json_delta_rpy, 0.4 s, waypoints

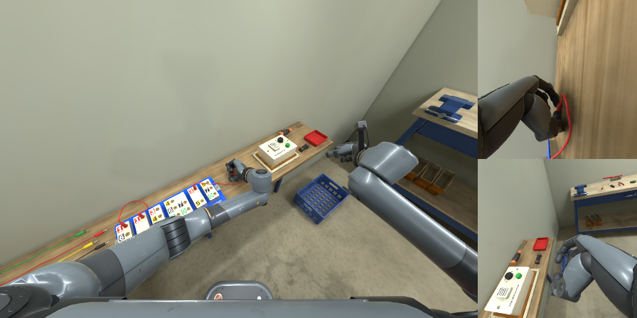R 520 -327 231, 59 41 -69, 43 -89 -16, 9, tips 17 28 107, 26 64 109, 6 44 75, -13 40 67. L 591 49 6, 8 73 -68, -98 -6 -19, 0, tips 18 -34 107, 25 -57 109, 6 -44 74, -13 -40 67. Base. Head 0 48. Camera 128 0 626, 67 0 -74, 0 -100 0

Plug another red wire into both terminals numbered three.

{"right": {"position": {"x": 0.5, "y": 0.1, "z": -0.1}, "thumb": {"thumb_x": 0.1, "thumb_y": 0.5, "thumb_z": 0.1}, "index": {"index_x": 0.5, "index_y": -0.4, "index_z": 0.0}, "middle": {"middle_x": 0.0, "middle_y": 0.0, "middle_z": -0.8}, "ring": {"ring_x": -0.1, "ring_y": 0.1, "ring_z": -0.2}}, "left": {"position": {"x": -0.8, "y": 1.6, "z": -2.8}, "rotation": {"roll": 0.1, "pitch": 0.4, "yaw": 0.0}, "thumb": {"thumb_x": 0.8, "thumb_y": -8.9, "thumb_z": -4.5}, "index": {"index_x": -1.0, "index_y": 8.0, "index_z": -5.0}, "middle": {"middle_x": 0.0, "middle_y": -0.1, "middle_z": -5.3}, "ring": {"ring_x": -0.1, "ring_y": 0.0, "ring_z": -5.3}}}
